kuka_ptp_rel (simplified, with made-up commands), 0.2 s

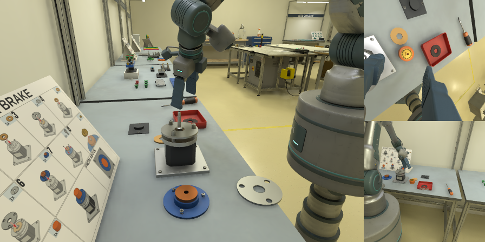R joints -25 33 102 -33 59 -113, 545 113 188, 8 -48 -87, -37 -83 42, 74. Torso joints 244. Base. Camera 438 813 376, 18 -91 -38, -98 -19 0

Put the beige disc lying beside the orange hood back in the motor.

PTP_REL {A1 4.95, A2 3.78, A3 -2.38, A4 3.95, A5 -7.46, A6 3.03}
